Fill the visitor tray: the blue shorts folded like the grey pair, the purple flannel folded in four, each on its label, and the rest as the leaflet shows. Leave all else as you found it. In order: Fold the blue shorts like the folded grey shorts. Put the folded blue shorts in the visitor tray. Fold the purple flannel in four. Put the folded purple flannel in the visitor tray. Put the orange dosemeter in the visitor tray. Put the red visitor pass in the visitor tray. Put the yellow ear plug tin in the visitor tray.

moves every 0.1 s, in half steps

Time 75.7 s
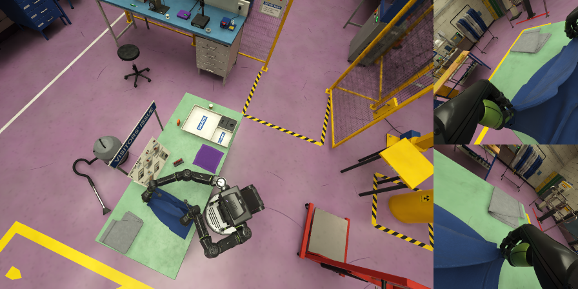C566 R378953315496600497432495427000t515551622i523561626m504563623r487559621l473560610e463917362 L464920270501600500576499565000t518465624i521451625m503455625r487453622l472451609e519874218

R515484520501496498500 L522474533e511462532
R516482521 L524472538e508470535
R516482521503496499500 L525474541e505478536
R516484521 L525476541499500502500e509470540
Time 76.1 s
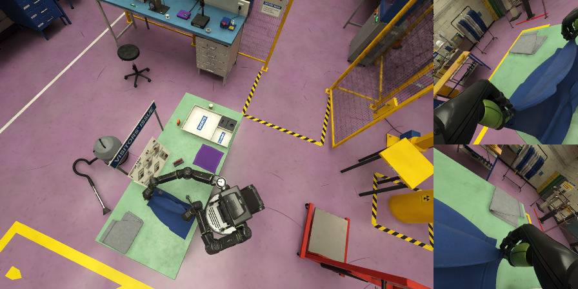C566 R380951319498600498434497425000t515551622i523561626m504563623r487559621l473560610e464916367 L468915278501600500576499564000t518465624i521451625m503455625r487453622l472451609e521867225

R516482521501496498500 L524478543e513468542
R517482524501496498500 L526480544e509478542
R515482523 L525484545e504484542
R515484523503498499500 L523484544e510478545
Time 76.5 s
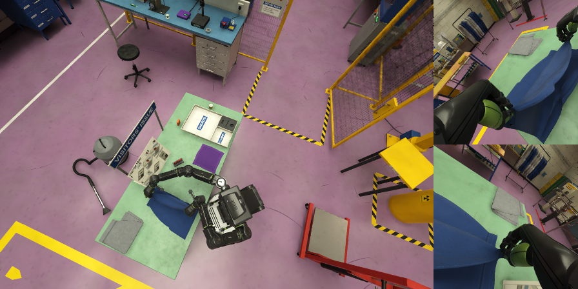C566 R383947325498600498436498423000t515551622i523561626m504563623r487559621l473560610e466915371 L473911288500600499576500564000t518465624i521451625m503455625r487453622l472451609e523861234

R516484521503496499500 L522486546e515476547
R516484521501496498500 L523488544e511484545
R515484519501496498500 L522490542e501498538
R514486518 L518492536e493508532
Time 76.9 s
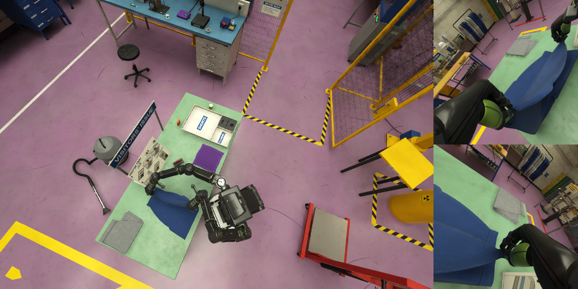C566 R386945329500600499438499422000t515551622i523561626m504563623r487559621l473560610e467914375 L477909298500600499576500564000t518465624i521451625m503455625r487453622l472451609e525858243

R512488512 L515496529
R507490508501498498500 L511496519
L507496508
R504496500500500500500
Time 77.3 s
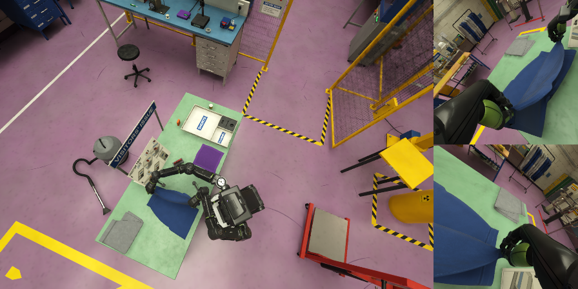C566 R387943332500600500439500421000t515551622i523561626m504563623r487559621l473560610e468914376 L479908303500600500576500564000t518465624i521451625m503455625r487453622l472451609e525858247

hold
hold
hold
hold
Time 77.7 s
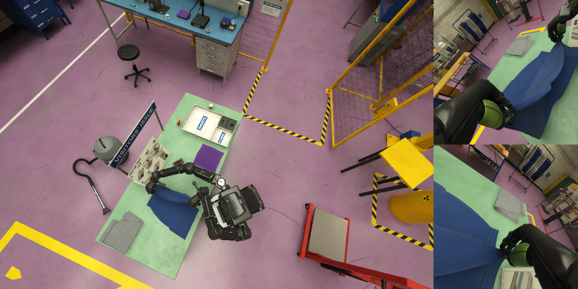C566 R387943332500600500439500421000t515551622i523561626m504563623r487559621l473560610e468914377 L479908303500600500577500564000t518465624i521451625m503455625r487453622l472451609e525858247

hold
hold
hold
hold
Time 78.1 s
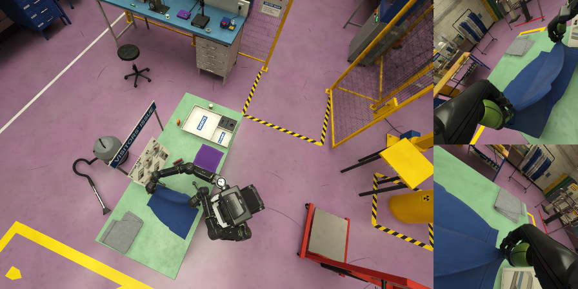C566 R387943332500600500439500421000t515551622i523561626m504563623r487559621l473560610e468914377 L479908303500600500577500564000t518465624i521451625m503455625r487453622l472451609e525858247

hold
hold
hold
hold
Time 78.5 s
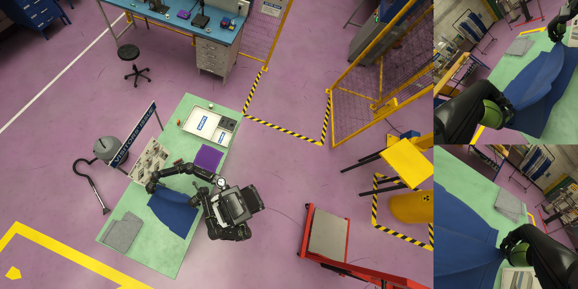C566 R387943332500600500439500421000t515551622i523561626m504563623r487559621l473560610e468914377 L479908303500600500577500564000t518465624i521451625m503455625r487453622l472451609e525858247

hold
hold
hold
hold
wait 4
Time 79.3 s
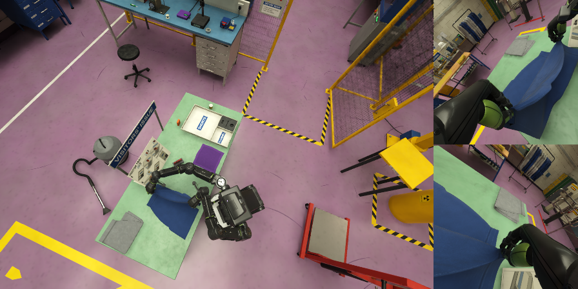C566 R387943332500600500439500421000t515551622i523561626m504563623r487559621l473560610e468914377 L479908303500600500577500564000t518465624i521451625m503455625r487453622l472451609e525858247

R501498494 L499502488500498500500e504496497
R497500488 L494508475e503496488
R494502484 L489512463502496501500m502508495
R494502481 L486518455502496501500
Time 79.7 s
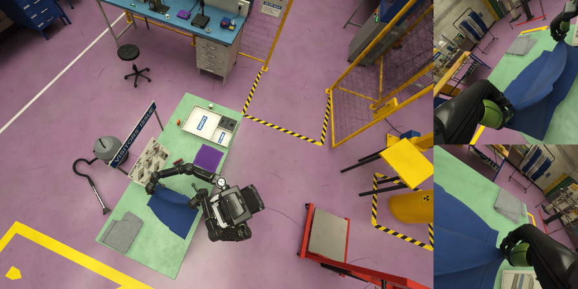C566 R387944330500600500439500421000t515551622i523561626m504563623r487559621l473560610e467914375 L477910298500600500575500566000t518465624i521451625m503455625r487453622l472451609e525858243

R494504479501500503500 L486520455500496500500
R495506482 L485520457500494500500
R497508483 L485522457m500509494
R495508482500498500500 L487524458500496500500
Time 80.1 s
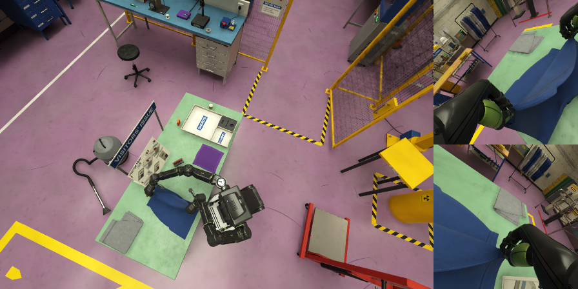C566 R385946326499600500439500421000t515551622i523561626m504563623r487559621l473560610e466915372 L473915289500600500573500568000t518465624i521451625m505455625r487453622l472451609e524860236

R495510482 L487524458500494500500
R497510483 L487526458
R496510485 L488528461500496500500e488524470
R496510485500498500500 L490530462500496500500e480536468
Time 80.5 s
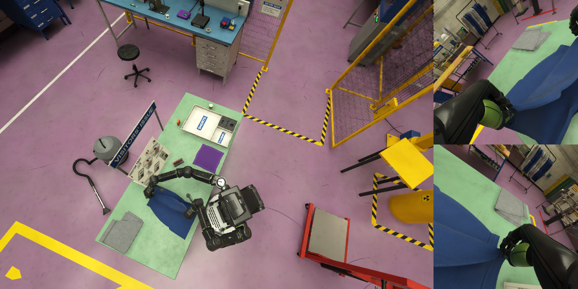C566 R383949322500600500440500420000t515551622i523561626m504563623r487559621l473560610e465915368 L470922280500600500571500571000t518465624i521451625m505455625r487453622l472451609e522864229

R497512483 L489532463501494498500e479542465
R497512483 L489532463503494499500
R496512485 L489534463503496499500
R496510485 L490536466503496499500
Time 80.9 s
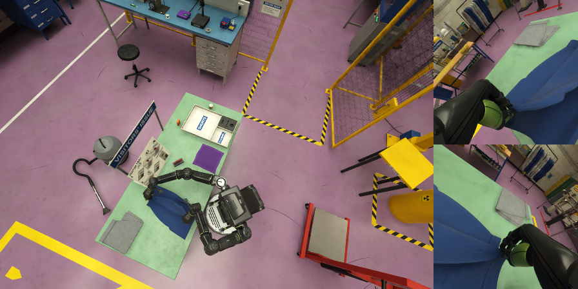C566 R382952319500600500440500420000t515551622i523561626m504563623r487559621l473560610e464916364 L467929272501600502568498573000t518465624i521451625m505455625r487453622l472451609e519871222

R496510485 L492536467501496498500
R496510485500498500500 L492536467501496498500
R498512486 L492536467503496499500
R499510484 L492538467503494499500
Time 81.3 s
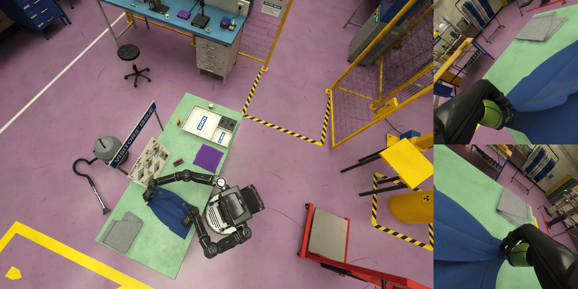C566 R381955316500600500441500419000t515551622i523561626m504563623r487559621l473560610e463917360 L464938265503600503566496575000t518465624i521451625m505455625r487453622l472451609e518876217

R497512483 L490536466503494499500
R496512485 L490536466501496498500
R497512488499498502500 L490534466503496499500
R498512486 L490536466504496497500
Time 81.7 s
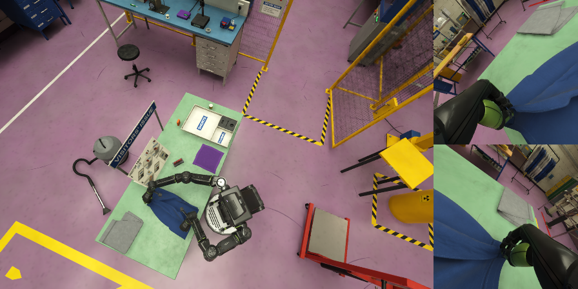C566 R379959313500600500442500419000t515551622i523561626m504563623r487559621l473560610e462918357 L461946258503600505563494578000t518465624i521451625m505455625r487453622l472451609e518881213

R496512485 L490536466504496497500
R497512483 L490536466504496497500e501520485
R498512486 L490536466503496499500
R498512486502498501500 L490534466503496499500
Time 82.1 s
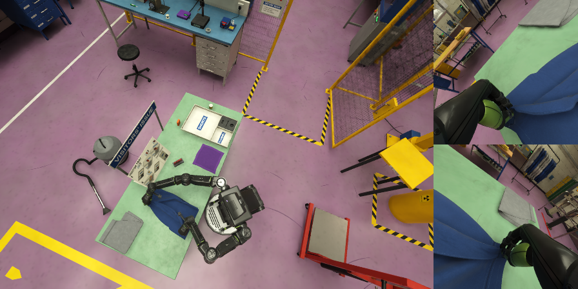C566 R378962310500600500442499419000t515551622i523561626m504563623r487559621l473560610e462919352 L459954251505600508560491579000t518465624i521451625m505455625r487453622l472451609e518886209

R497512488 L490534466504496497500
R496512485 L490536466504496497500
R497512488 L492534467503496499500
R499508488 L493530472503496499500
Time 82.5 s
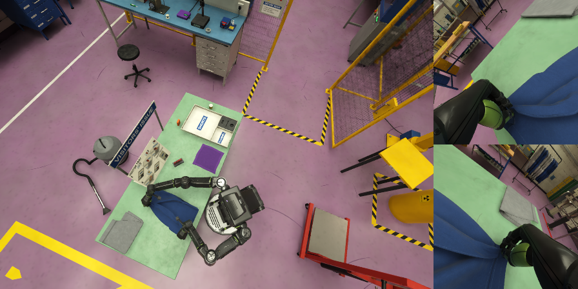C566 R376966307500600500443500418000t515551622i523561626m504563623r487559621l473560610e461918345 L456963244507599510558488581000t518465623i521451625m505455625r487453622l472451609e518892205

R500506491 L494522479503496499500
R502504492e500482449 L496516485
R504502495e500484458 L498508490
R508498497500498500500e502492483
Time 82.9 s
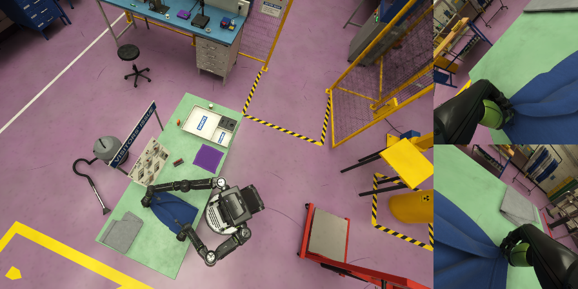C566 R375967305500600500443500418000t515551622i523561626m504563623r487559621l473560610e461915337 L455966241508599512556486581000t518464623i521450625m505455625r487453622l472451609e518894203

hold
hold
hold
hold
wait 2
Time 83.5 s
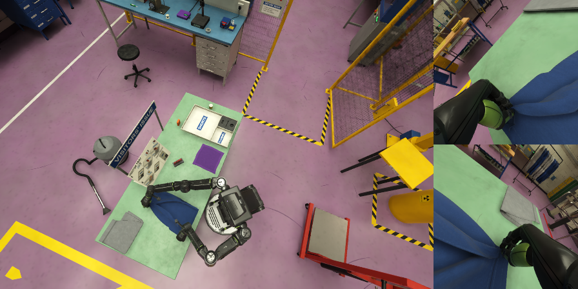C566 R376967306500600500443500418000t515551622i523561626m504563623r487559621l473560610e461915337 L455967241507599511556486581000t518464623i521450625m505455625r487453622l472451609e518894203

hold
R507498499 L504500497504498497500
R507502499e498512513 L503502495510498494500
R507504499e500514518 L503504493513498491500
R507504499e500512513 L503506493513498491500
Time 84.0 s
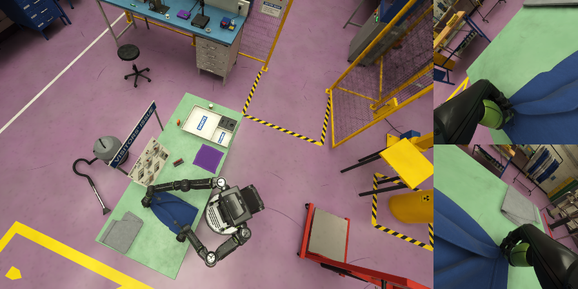C566 R376968306500600500443500418000t515551622i523561626m504563623r487559621l473560610e461916339 L455967240511598517555479581000t518464623i521450625m505455625r487453622l472451609e519896202

R508504497 L502506492516498490500
R509504500 L503506493516498490500
R507502499498502499500 L503504493512498493500
L503502495507498495500
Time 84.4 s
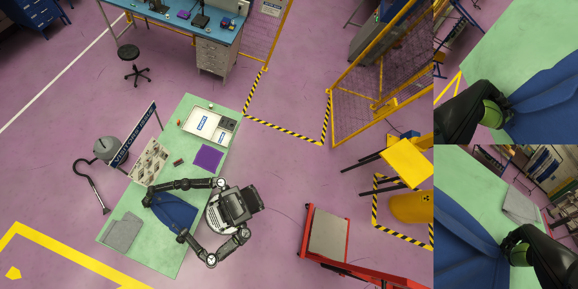C566 R376970305500600500443500418000t515551622i523561626m504563623r487559621l473560610e461918341 L456969239518595527552467579000t518464623i521450625m505455625r487453622l472451609e520899199

R507498499500500500500 L502500496504498497500
hold
hold
hold
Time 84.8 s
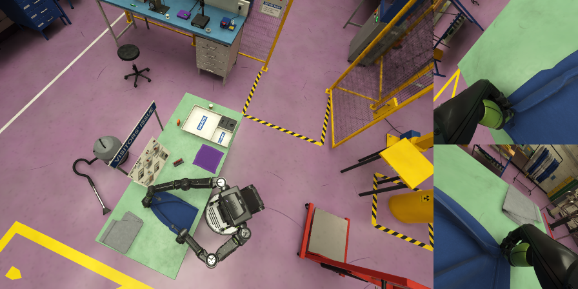C566 R376970305500600500443500418000t515551622i523561626m504563623r487559621l473560610e461919342 L455969239519594529551465579000t518464623i521450625m505455625r487453622l472451609e520899199

hold
hold
hold
R507498499
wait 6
R504494500t505526484 L502498496t502467484i497522489m500508495
